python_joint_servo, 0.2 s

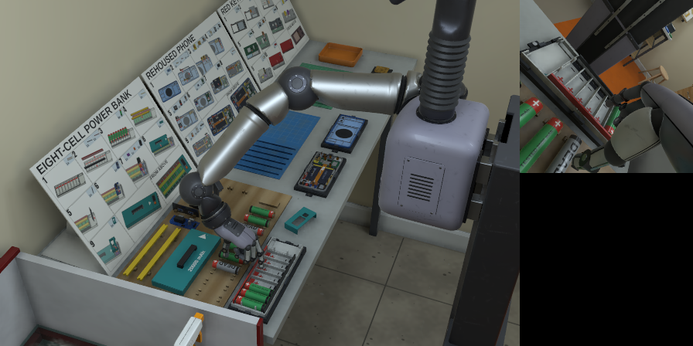R joints 97 -11 45 63 -26 -77 -133, 388 103 51, 0 0 -100, -100 0 0, 49, tips 12 -3 104, 13 81 105, 5 37 62, -8 34 56. Torso joints 828. Base. Camera -64 1010 1065, 33 -72 -61, -92 -40 -1
arm.servo_j([1.684, -0.187, 0.794, 1.098, -0.457, -1.339, -2.323])
arm.gripper.move(0.049)
arm.move_thumb(0.012, -0.003, 0.104)
arm.move_index(0.013, 0.081, 0.105)
arm.move_middle(0.005, 0.037, 0.062)
arm.move_ring(-0.008, 0.034, 0.056)
torso.move(0.828)
base.move(0.000, 0.000, 0.000)

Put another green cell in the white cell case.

arm.servo_j([1.617, -0.168, 0.764, 0.913, -0.473, -1.457, -2.438])
arm.move_ring(-0.008, 0.034, 0.055)
